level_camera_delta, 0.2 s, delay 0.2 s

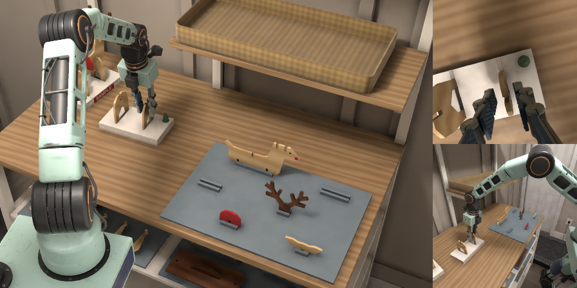R -205 1172 1478, 6 99 16, 92 1 -40, 28. Base. Camera 2085, 0 67 75, 100 0 0

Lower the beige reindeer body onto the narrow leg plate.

R500479500
